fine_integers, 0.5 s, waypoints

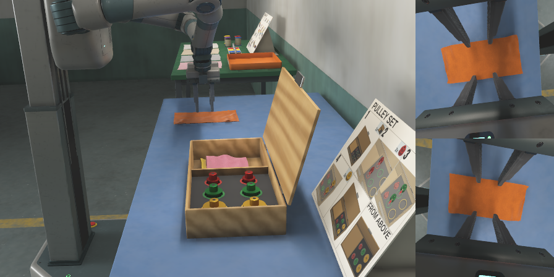R 482 53 860, 0 14 -99, 100 2 0, 48. L 478 160 857, 0 -14 -99, -100 -2 1, 48. Base. Camera 518 -1786 1379, -1 94 -33, 100 0 -4
48155,5281,85964,-21310,-21703,-1539,4835,47840,16011,85736,21681,-21230,1467,4822,0,0,0

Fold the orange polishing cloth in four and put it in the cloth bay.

48410,6191,81977,-21318,-21699,-1547,4835,48019,15609,81451,21690,-21224,1471,4822,-2,4,3
